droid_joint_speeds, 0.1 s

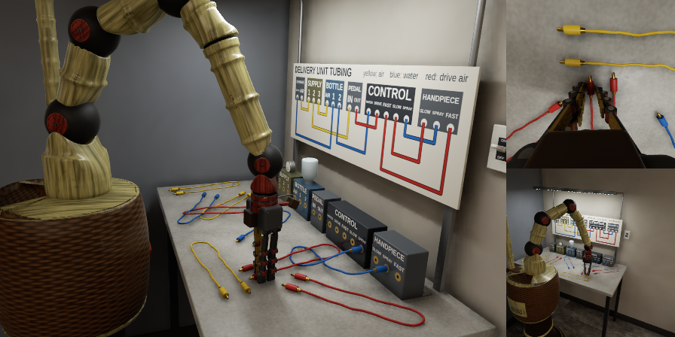R joints 31 21 37 100 0 23 138, 449 -256 20, 0 0 -100, -18 98 0, 24. Torso joints 258. Base. Camera 128 -1084 516, 32 91 -26, 94 -33 2

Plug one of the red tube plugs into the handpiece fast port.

[0.00, 0.00, 0.00, 0.00, 0.00, 0.00, 0.00, 0.89, 0.000, 0.000, 0.000, 0.00]
